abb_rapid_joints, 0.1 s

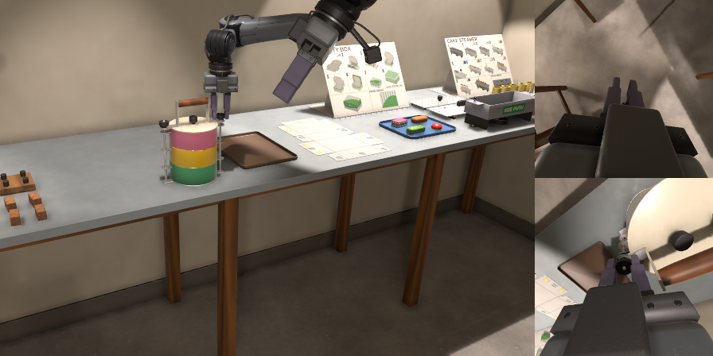R joints -10 11 32 89 -75 -75 -35, 299 -431 987, 0 0 -100, 98 -19 0, 25. L joints 73 64 -96 136 -62 -52 115, 411 246 1239, 56 0 -83, -47 -83 -32, 14. Torso joints 751. Base. Camera 777 1030 1469, -37 -84 -41, -92 38 4
T_ROB_R: MoveAbsJ [-9.7,11.4,31.9,88.6,-75.5,-74.9,-34.9], vmax, fine, tool0;
T_ROB_R: g_MoveTo 25.1;
T_ROB_L: MoveAbsJ [73.0,64.0,-96.5,136.0,-62.0,-52.0,115.1], vmax, fine, tool0;
T_ROB_L: g_MoveTo 14.4;
Set_torso [750.8];
Set_base [0.0,0.0,0.0];

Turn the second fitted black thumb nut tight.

T_ROB_R: MoveAbsJ [-8.5,3.3,38.9,91.1,-64.9,-81.3,-24.5], vmax, fine, tool0;
T_ROB_R: g_MoveTo 0.0;
T_ROB_L: MoveAbsJ [73.1,64.0,-96.4,136.1,-62.1,-51.9,115.2], vmax, fine, tool0;
Set_base [0.0,-0.2,0.0];
